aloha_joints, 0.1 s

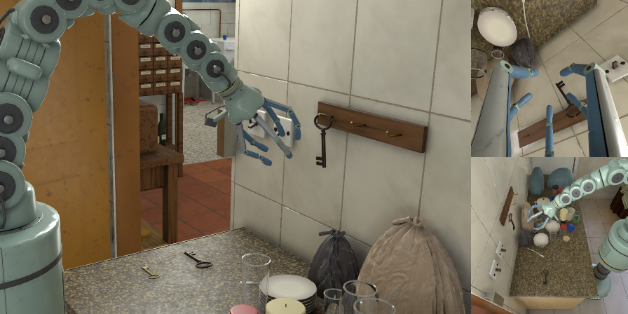R joints 6 8 -3 25 17 5 -19, 683 -43 1275, 69 -4 -72, 73 4 69, 80, tips 0 -47 191, 43 -14 191, 27 37 192, -27 37 192, -44 -14 191. Torso joints 320. Camera -254 -1171 1654, 56 78 -27, 82 -58 3
[0.111, 0.142, -0.044, 0.429, 0.301, 0.083, -0.333, 0.44, 0.000, -0.047, 0.191, 0.043, -0.014, 0.191, 0.027, 0.037, 0.192, -0.027, 0.037, 0.192, -0.044, -0.014, 0.191, 0.320]

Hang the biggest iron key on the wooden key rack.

done
